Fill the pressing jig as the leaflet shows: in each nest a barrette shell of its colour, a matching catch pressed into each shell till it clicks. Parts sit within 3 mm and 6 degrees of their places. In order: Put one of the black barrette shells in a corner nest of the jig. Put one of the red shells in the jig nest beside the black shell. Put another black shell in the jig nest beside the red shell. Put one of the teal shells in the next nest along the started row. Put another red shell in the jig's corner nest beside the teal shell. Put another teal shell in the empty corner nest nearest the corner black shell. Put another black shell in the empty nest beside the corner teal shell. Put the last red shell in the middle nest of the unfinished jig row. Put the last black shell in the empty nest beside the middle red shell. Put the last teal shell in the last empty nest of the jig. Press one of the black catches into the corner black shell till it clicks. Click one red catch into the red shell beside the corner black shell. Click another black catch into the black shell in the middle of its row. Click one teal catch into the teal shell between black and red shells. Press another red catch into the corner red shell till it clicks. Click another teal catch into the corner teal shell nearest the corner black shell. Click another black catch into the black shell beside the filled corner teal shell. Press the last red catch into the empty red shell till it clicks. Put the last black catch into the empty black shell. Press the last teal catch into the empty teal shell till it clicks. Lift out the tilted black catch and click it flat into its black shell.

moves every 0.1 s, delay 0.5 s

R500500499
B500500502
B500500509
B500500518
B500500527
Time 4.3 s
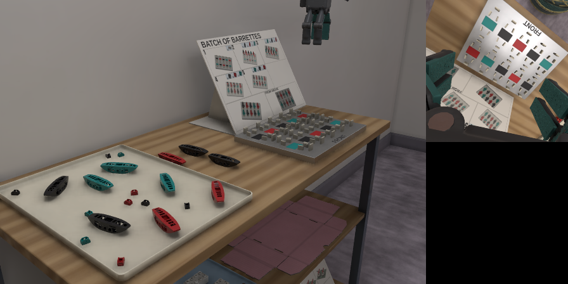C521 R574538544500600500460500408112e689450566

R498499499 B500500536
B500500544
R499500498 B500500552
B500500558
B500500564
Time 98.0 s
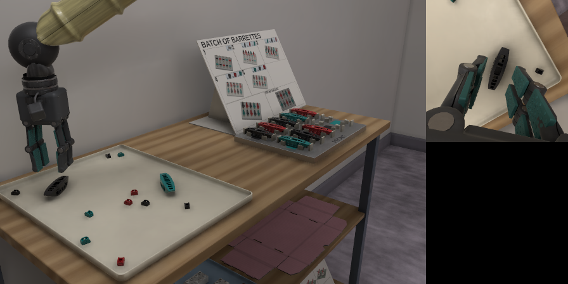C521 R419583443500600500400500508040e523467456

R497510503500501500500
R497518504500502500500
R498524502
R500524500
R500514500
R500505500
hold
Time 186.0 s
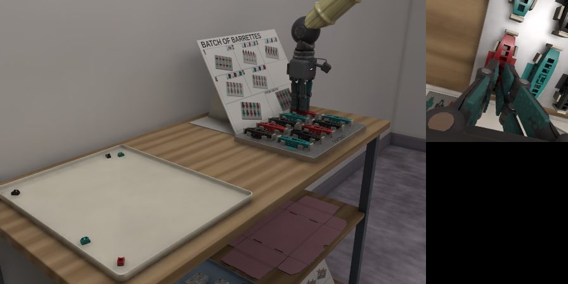C521 R572590568500600500435500424009e643455508

hold
R500496500
R500492500
hold
hold
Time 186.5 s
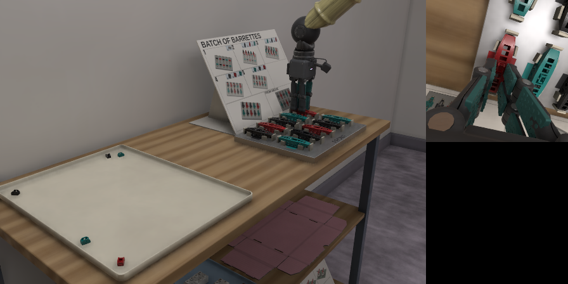C521 R572590568500600500435499424015e643455508

hold
hold
R500499499501500500485
hold
hold
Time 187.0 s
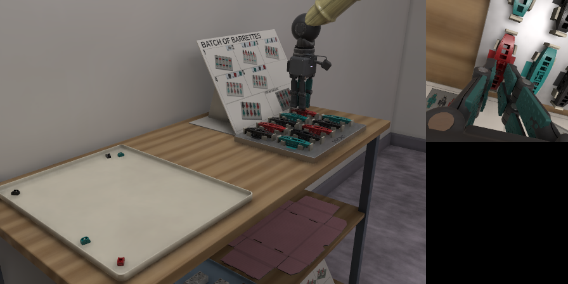C521 R572588568500600500435499424015e643454508

hold
hold
R499501499
R499504499
R500511499
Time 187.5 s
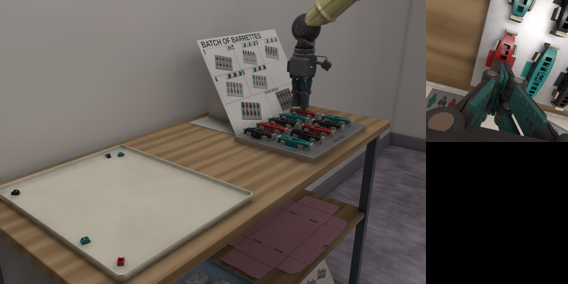C521 R572588568500600500435500424000e643454508

R500515500
R500514500
R500514500499500500500
R501513500
Re503507503
hold
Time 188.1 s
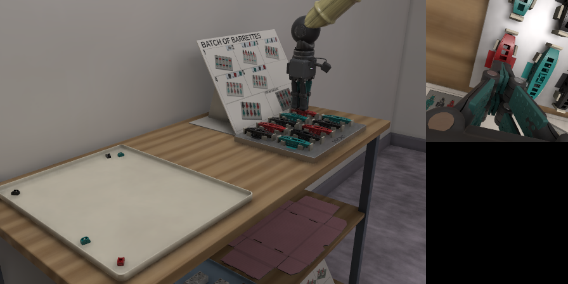C521 R572590568500600501435500424000e642454508

hold
hold
Re508510504
Re514515505
Re517518505
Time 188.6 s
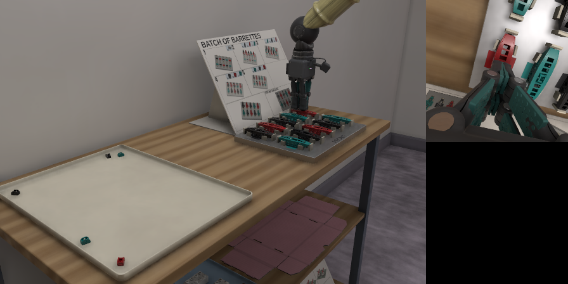C521 R572590568501600500436500424000e641455509

R500512499e516517505
R501506499e509505501
R501498500
R500490500
R500483498
R495481490501503500500
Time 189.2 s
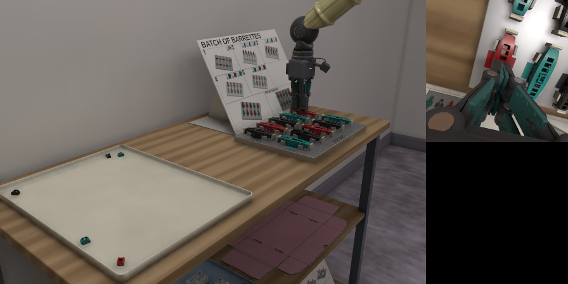C521 R572590568501600499436500423000e646459510

R487484480500507500500
R477488468500511499500e483479492
R470492458500514499500e475476491
R465495450500516500500e467474489
R462497446500517500500e461474488
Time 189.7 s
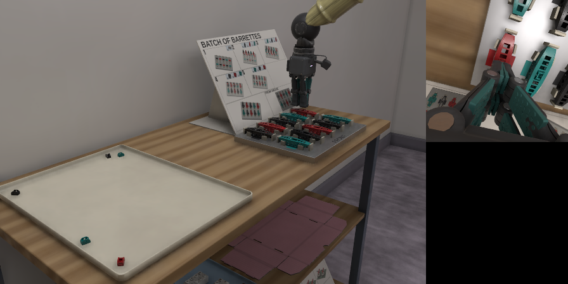C521 R572587568500600500435499424000e649457509

R462499446499517500500e458477487
R462500447499516501500e455478484
R463501448499516501500e452479482
R462500447499516500500e450480479
R461499446500517500500e449481476
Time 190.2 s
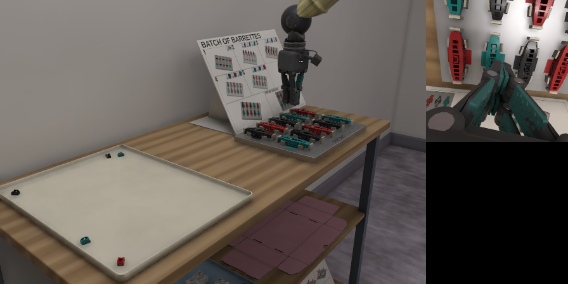C521 R559581550500600500420500439000e638444503

R461500445500517500500
R462499446499516501500
R462500447499516501500e450487469
R462500447499516501500e452489467
R462499446499516501500e453491464
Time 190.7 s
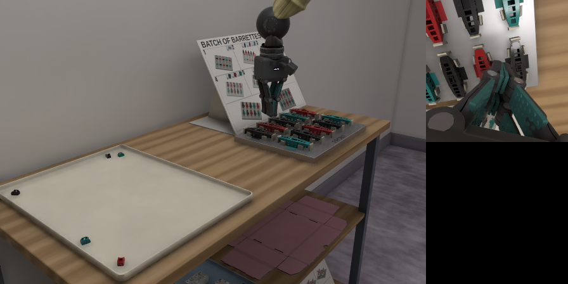C521 R539581521500600500406500467000e611431493

R462499446500517500500e454493461
R461499447500517500500
R462500447499516501500
R461500447499516501500
R461499447500516501500e464500457
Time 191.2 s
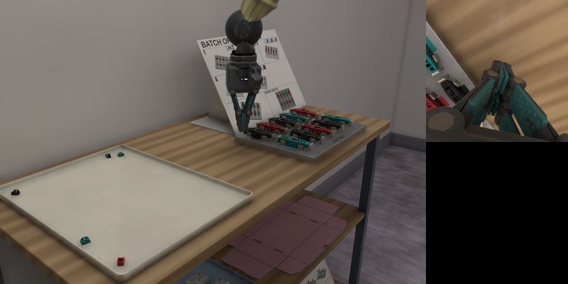C521 R518581492500600500400500497000e582423475

R462499447500516500500e467501458
R462500447499517500500e469503456
R461500447499517501500e472505459
R461500446500516501500e475506460
R462499447500516501500
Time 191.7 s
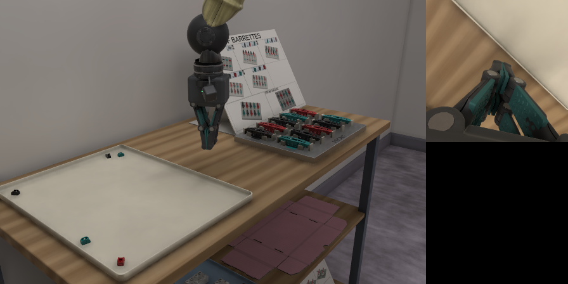C521 R497581463500600500404500528000e557420451

R462500447500516501500
R462500447499516501500e479511461
R465504451499513500500e482515481
R469508457499510500500e483518495
R476509468500505501500e486517502
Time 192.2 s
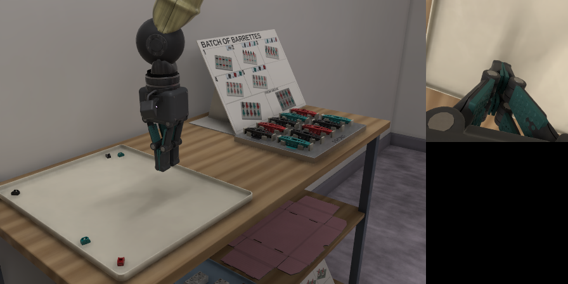C521 R478581437500600500416500554000e541422427

R483508477e489514505
R491505488e494508505
hold
R500500500
hold
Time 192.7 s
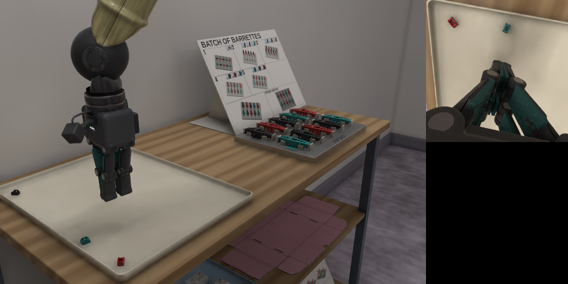C521 R457583406501600500435501576000e529429410

hold
hold
R501500502
R500500502
R500500502
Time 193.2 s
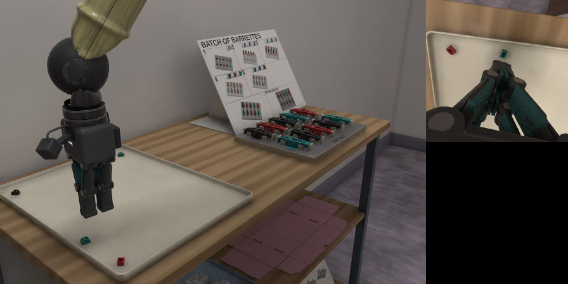C521 R452585400500600500436500577000e526433411

R500500500
hold
hold
R500500500
hold
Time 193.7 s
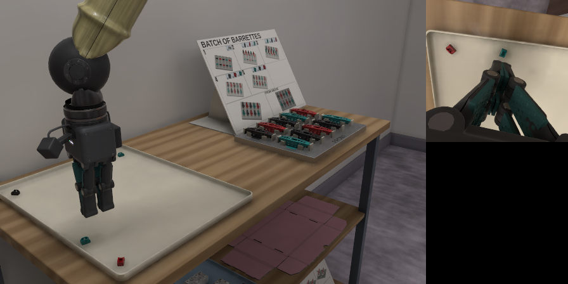C521 R452585400500600500436500577000e526433412

hold
R495507497500505500521e495508503
R491516494500510500500e489516504
R493525496500507500500
R497526499
R500520500e491514503
R500510499e496508507
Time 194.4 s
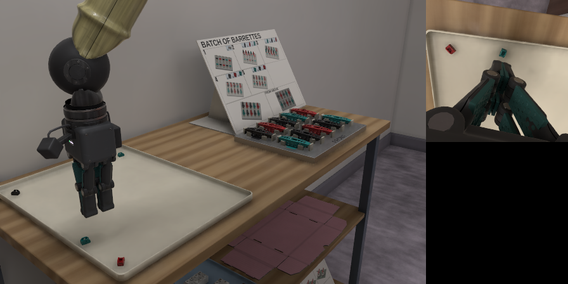C521 R452585401500600500436500577000e526433412

R500503500e499503505
Re500501501
hold
hold
R500500500500500500479
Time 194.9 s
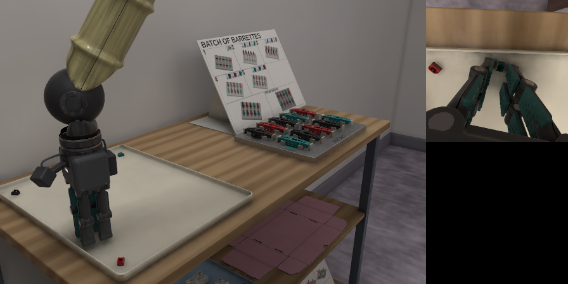C521 R450597399500600500443500582021e520442413

hold
hold
hold
R500498500
R500489500
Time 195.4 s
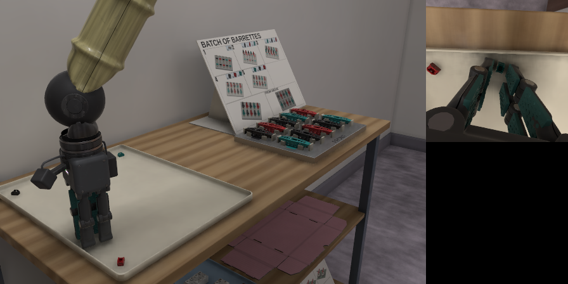C521 R450597399500600500443500582021e520442414

R502479501
R508473508500495500500
R517472517500489500500
R527475528499483499500e527477536
R536481535499479499500e530480545
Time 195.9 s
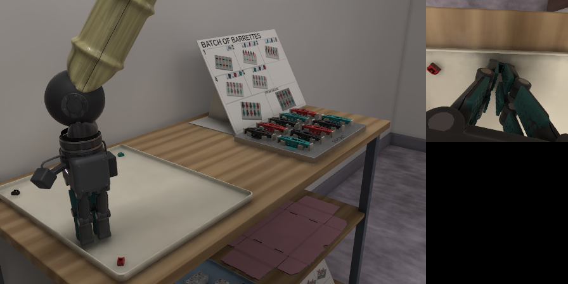C521 R450597399500600500443500582009e520442414

R541489541500476499500e532484548
R544497544500476499500e531490547
R545500545500476499500e533492547
R545500545500476499500e534494546
R545500545501476499500e536495545
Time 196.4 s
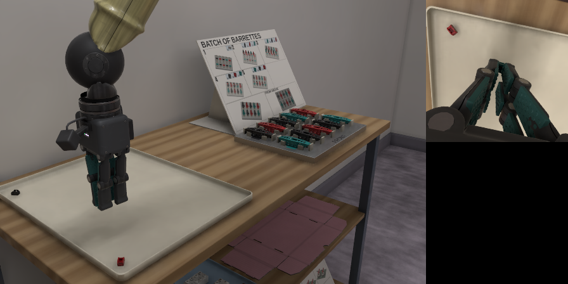C521 R457584406500600500431499573009e530431422

R545500545501476500500e540497545
R546500546500476500500e544499545
R545500545500476499500e546501543
R545500545501475499500e549504543
R545500545501475499500e552506541
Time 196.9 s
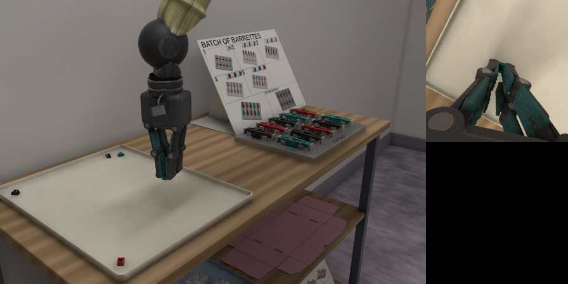C521 R482581432500600499405500531009e548425448

R544499545501476499500e555507539
R544499545501477499500e558509537
R545500545501477500500e561512534
R545500546501476500500e565514530
R545500546501476499500e566516526
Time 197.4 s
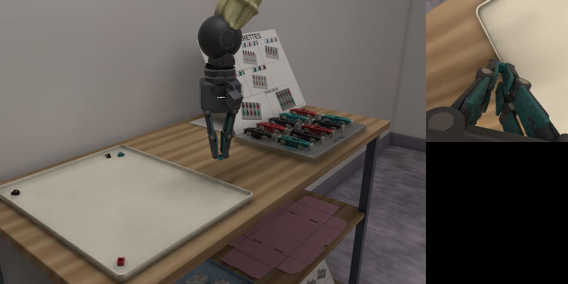C521 R507582457499600500401499485009e573425472

R544500545501477499500e564518521
R541502542501481499500e557517516
R536505537501486499500e547516511
R527506529501493499500e532512507
R518505520
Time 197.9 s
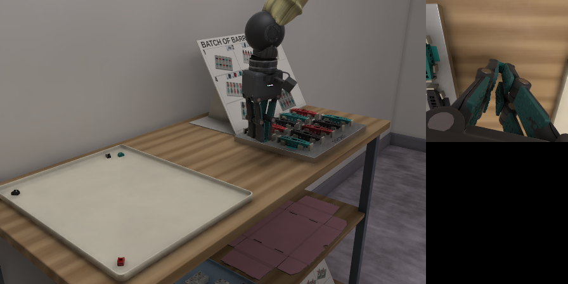C521 R529582479499600500415499447009e606431493

R510502511
hold
hold
hold
hold
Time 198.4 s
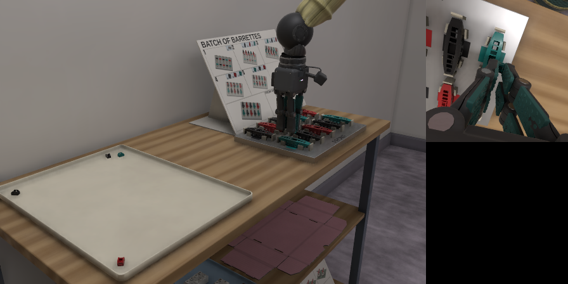C521 R551584500499600499436499424009e636441501

R499500499
hold
hold
hold
R500499500
hold
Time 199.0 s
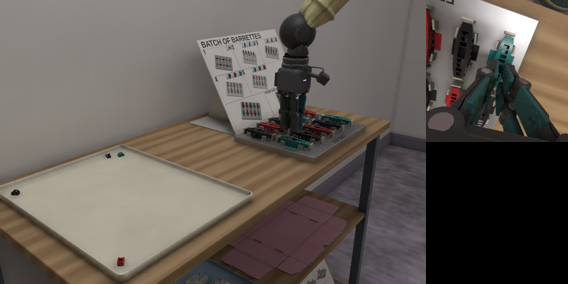C521 R552584502500600500435500424009e638441501

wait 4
R500499499
R500499498
hold
hold
hold
R498506501
R498512501
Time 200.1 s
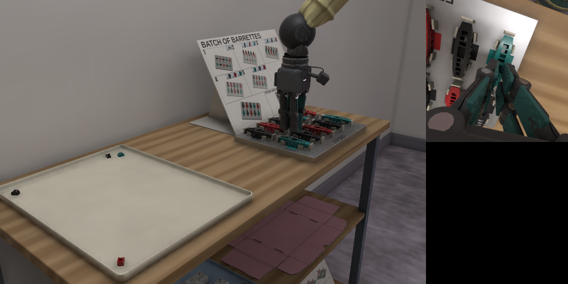C521 R552584502500600500435500424009e638441501

R498512501
R499508500
R500504500e499503502
R500503500e501504502
R500503500
R500503499
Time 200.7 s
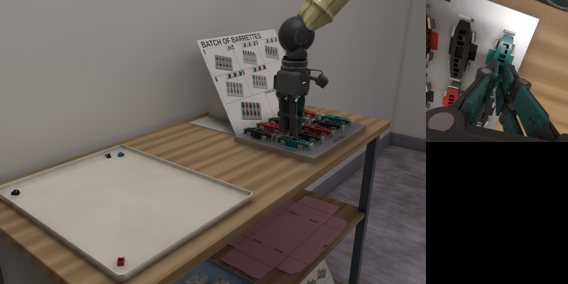C521 R552587502500600500435500424009e635442502

R500502499
hold
hold
R500501500500500500510
R500501500500500500506
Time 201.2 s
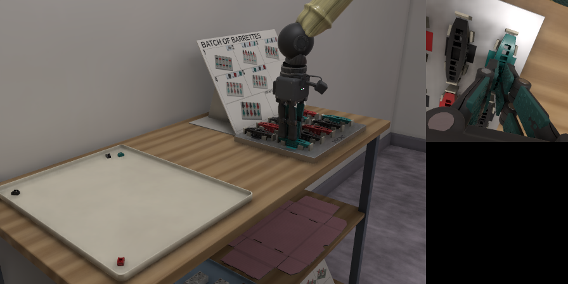C521 R552590502500600500435500424009e634444503

hold
hold
R499499500
R499496500
R500494499
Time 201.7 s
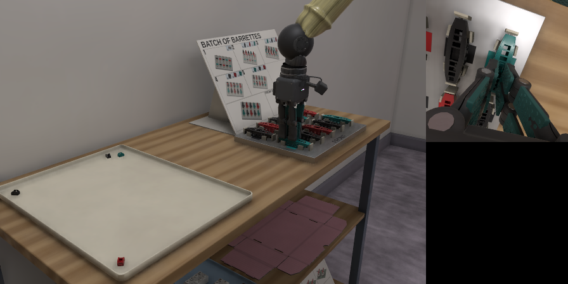C521 R552590502500600500435500424009e634444503

hold
hold
hold
R499500500500500500485
hold
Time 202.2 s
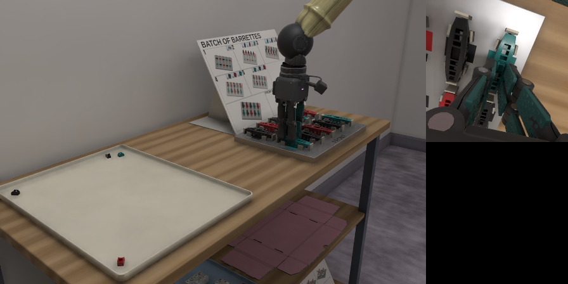C521 R552590502500600500435500424015e634444503

hold
hold
hold
R500502500
R500505500
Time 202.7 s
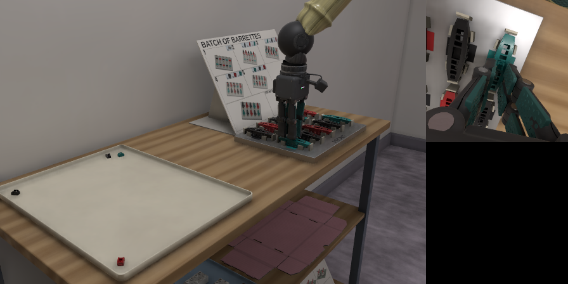C521 R552589502500600500435500424015e634443503

R500510500
R500515499e492508505
R500515500
hold
R501515500
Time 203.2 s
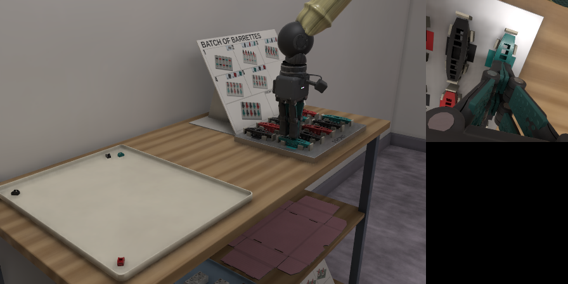C521 R552589502500600500435500424000e634443503

hold
R501513500
R501507500
R501499500
R500491500
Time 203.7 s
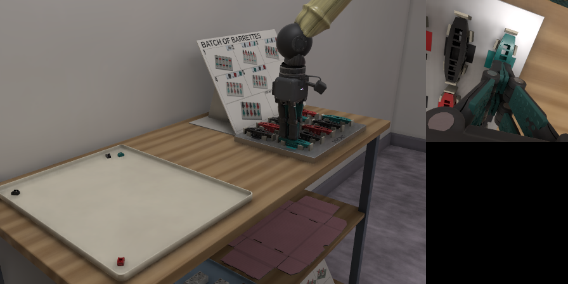C521 R552590502501600499435500424000e633444504

R498484499500499500500e509494497
R490483495500492500500e503497499
R479486490501483500500e491499501
R464490485500471500500e476503503
R453492480500462500500e465506504
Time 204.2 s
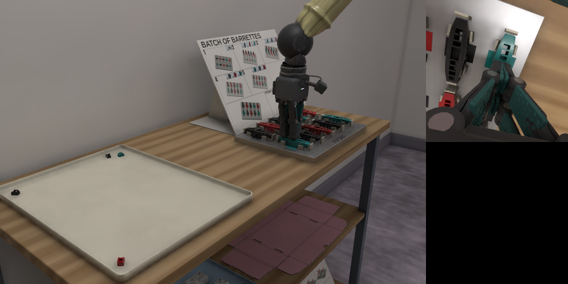C521 R552590502500600500435500424000e634444503

R446496476500459500500e455509504
R443499475500459500500e450511503
R440500474500459500500e448513502
R440500474500459500500e448514500
R439500473500458501500e449515498
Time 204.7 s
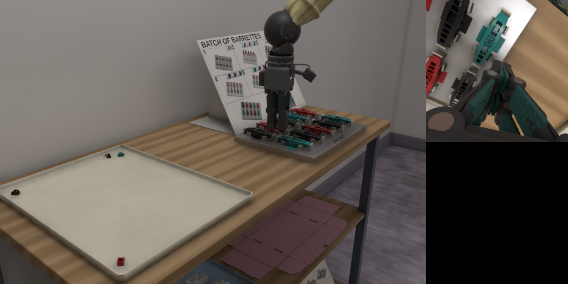C521 R540582498500600500464500407000e631442503

R440500473500459501500e451516496
R439500474500459501500e451518494
R440500474500459501500e452519492
R439500474500458501500e452521490
R440500475500459501500e453522488
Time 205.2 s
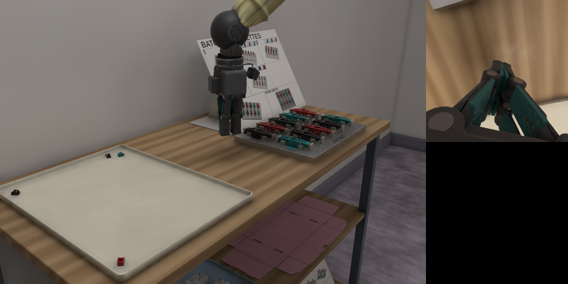C521 R509582484501600500539500408000e603448503

R440500474500459501500e454523486
R440500474500458501500e454524483
R441500475500459501500e455525481
R439499474500459501500e454527478
R440499475500459501500e455528476
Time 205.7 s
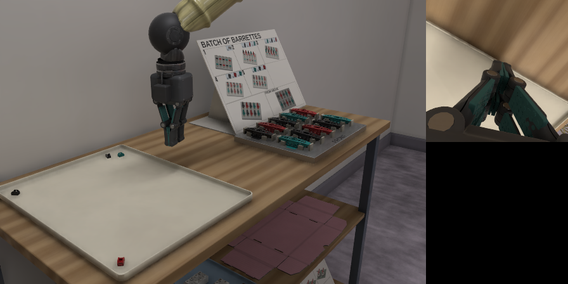C521 R476582470501600500592499462000e576458499

R440500475501459501500e456528472
R440500475501459501500e455529467
R441501474500458501500e456531464
R445504477500458501500e460531463
R451508480501461501500e464532463
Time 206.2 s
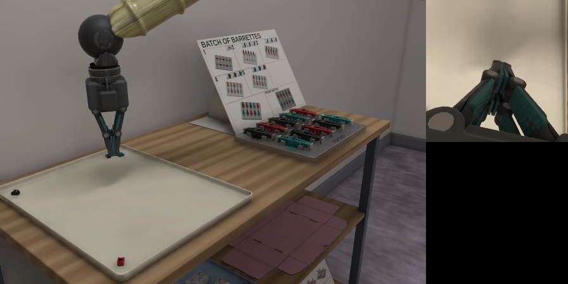C521 R443581456501600500593500538000e550472489

R463510485501473501500
R474509489501485501500
R487504496
hold
hold
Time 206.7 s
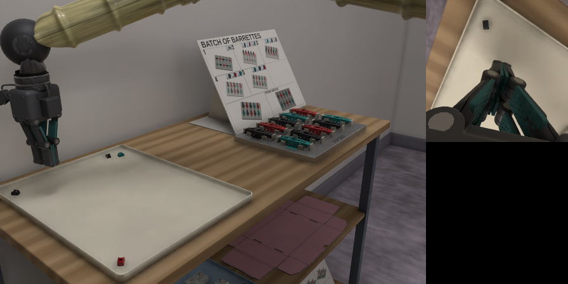C521 R413583443501600499539500592000e526488471

R500499501500500501500
R499501501500499501521
R495507507500495500500
R491514513500492500500
R492523511500494500500
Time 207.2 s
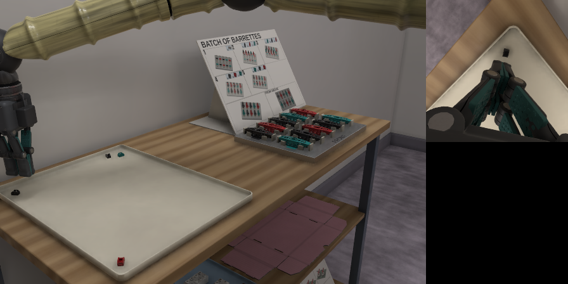C521 R404586439501600500520500598000e517497460

R497527504
R500519500
R501509500
hold
R500501499
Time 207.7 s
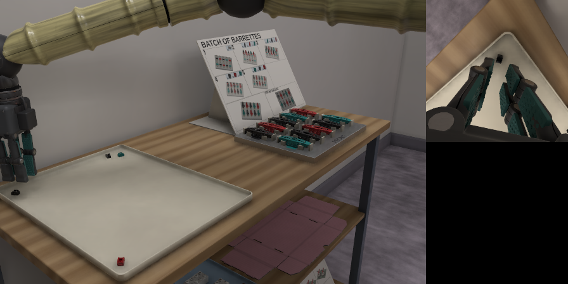C521 R401590442500600500513500599021e516500459

hold
hold
R500499500500500500479
hold
R500500500
